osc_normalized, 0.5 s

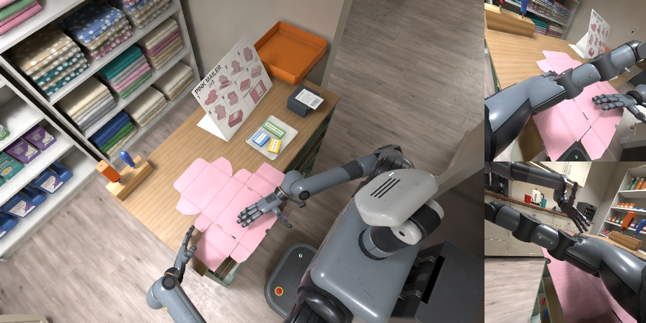R 351 -14 846, -11 49 -86, 59 73 34, 96, tips 124 1 32, 33 142 97, 6 153 101, -21 140 102. L 454 211 929, -48 -73 -49, -87 43 23, 96, tips 124 -1 32, 33 -143 96, 6 -153 101, -22 -144 97. Base. Camera 181 250 1970, 32 -35 -88, -80 -59 -6

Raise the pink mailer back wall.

[-0.391, -0.145, 0.203, 0.045, 0.520, 0.076, -1.00, 0.000, 0.000, 0.000, 0.000, 0.000, 0.000, 0.000, 0.000, 0.000, -0.004, 0.040, -0.038, 0.128, 0.061, 0.118, -0.302, 0.436, 0.195, -1.00, 0.000, 0.000, 0.000, 0.000, 0.000, 0.000, 0.000, 0.000, 0.000, 0.000, 0.000, 0.000, 0.000, 0.000, 0.000]
